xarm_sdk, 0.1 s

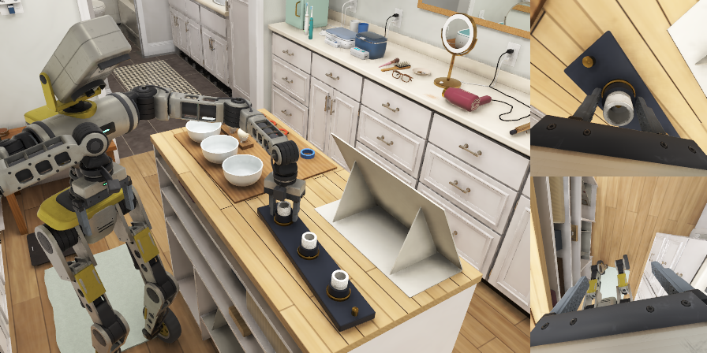R 359 -161 211, 0 0 -100, 0 -100 0, 110. L 566 270 50, 0 0 -100, 98 20 0, 61. Base. Camera 1164 -606 881, -51 66 -55, 79 61 0
right.set_servo_cartesian([359.5, -161.3, 210.8, -180.0, 0.0, 0.0])
right.set_gripper_position(850)
left.set_servo_cartesian([566.2, 269.9, 50.3, 179.8, 0.1, 101.5])
left.set_gripper_position(469)
base.move(0.0, 0.0, 0.0)

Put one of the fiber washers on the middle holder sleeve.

left.set_servo_cartesian([565.9, 270.3, 68.3, 179.8, 0.1, 101.5])
